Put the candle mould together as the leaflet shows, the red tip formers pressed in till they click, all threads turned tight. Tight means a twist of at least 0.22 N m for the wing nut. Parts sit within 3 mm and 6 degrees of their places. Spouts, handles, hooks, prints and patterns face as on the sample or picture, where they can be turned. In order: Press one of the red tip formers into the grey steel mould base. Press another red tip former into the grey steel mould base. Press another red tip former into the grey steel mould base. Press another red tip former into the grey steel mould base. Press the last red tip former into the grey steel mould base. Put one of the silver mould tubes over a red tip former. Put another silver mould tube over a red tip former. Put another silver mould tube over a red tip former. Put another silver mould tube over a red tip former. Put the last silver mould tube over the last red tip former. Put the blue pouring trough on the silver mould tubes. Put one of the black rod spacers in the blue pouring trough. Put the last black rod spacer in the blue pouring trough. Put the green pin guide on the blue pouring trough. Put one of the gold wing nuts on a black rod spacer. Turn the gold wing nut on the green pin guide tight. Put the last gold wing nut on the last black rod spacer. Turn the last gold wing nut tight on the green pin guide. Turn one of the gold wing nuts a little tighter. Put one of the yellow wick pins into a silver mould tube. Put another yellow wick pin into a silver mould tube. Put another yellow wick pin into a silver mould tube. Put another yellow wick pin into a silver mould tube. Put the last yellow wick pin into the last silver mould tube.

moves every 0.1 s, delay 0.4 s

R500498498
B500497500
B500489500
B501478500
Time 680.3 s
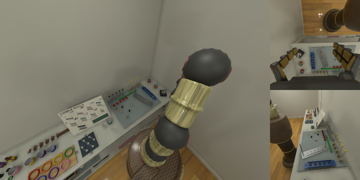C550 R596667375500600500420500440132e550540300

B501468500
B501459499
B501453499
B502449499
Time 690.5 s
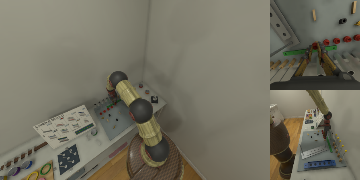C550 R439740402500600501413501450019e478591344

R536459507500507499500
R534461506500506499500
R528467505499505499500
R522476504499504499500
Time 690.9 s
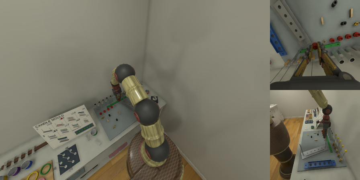C550 R453722405499600501410500457019e489577340

R516489502
R512501502500502500500
R509517500
R506529500501501500500
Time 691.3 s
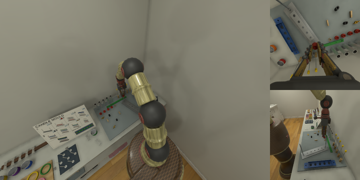C550 R466707408499600501406500465019e499567336

R505542500
R504549500501501500500
R503553499
R502550499
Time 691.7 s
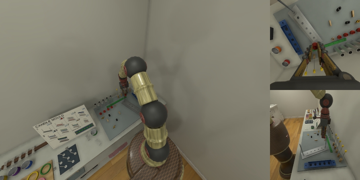C550 R472707409500600500405500468019e501567338

R502543498
R501534498
R500522499
R500513498
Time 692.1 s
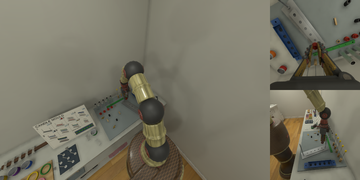C550 R473727410500600500405500469019e499579345

R500505499
hold
R500498499
hold
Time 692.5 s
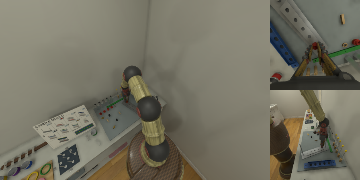C550 R473743409500600500405500469019e497589350

hold
hold
hold
hold
R500498498
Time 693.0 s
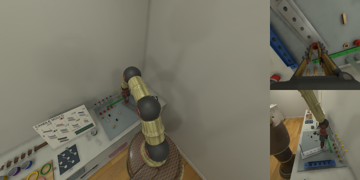C550 R473744409500600500405500469019e496590351

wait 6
R500500499
R500502499
R501503499
R501503499
R501503499
R500504499
R500504499
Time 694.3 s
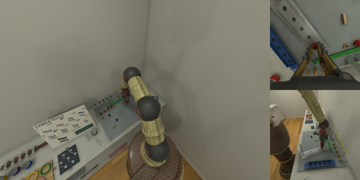C550 R473745409500600500405500469019e496591351

R500505498
R501507498
R501509497
R502513496
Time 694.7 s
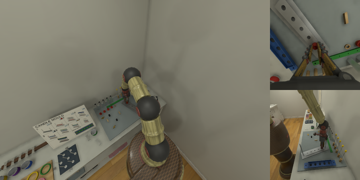C550 R473748409500600500405500469019e496592352

R502517495
R502517495
R502516495
hold
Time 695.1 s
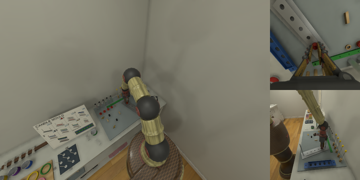C550 R473749410500600501405500469019e495594354

hold
R502510496
R501505497
R501501498
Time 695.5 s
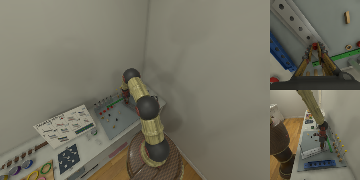C550 R472750411500600501405500470018e495595355

R501498499
R501497499
hold
hold
R500497499500500500510
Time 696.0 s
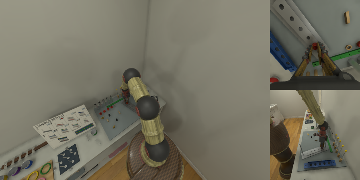C550 R473749410500600501405500470018e495594354

R500498499
hold
hold
hold
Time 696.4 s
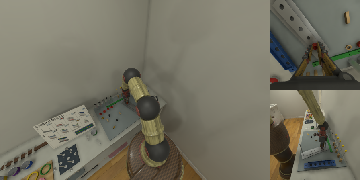C550 R473749409500600500405500470018e496594353

hold
R501495498
R501489498
R500481499
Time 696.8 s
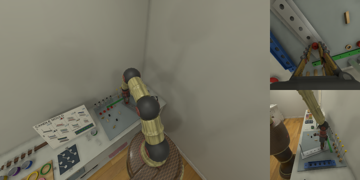C550 R473749409500600500405500470029e496594353

R499477499
R492476496500498500500
R483479493500497500500
R469484489500495500500
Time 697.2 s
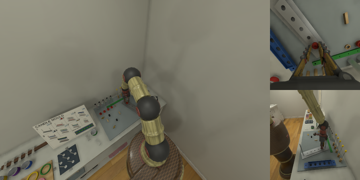C550 R474747409500600500405500470029e496592352

R459488487500493500500
R453493484500491500500
R450496483500491500500
R450498482499491500500
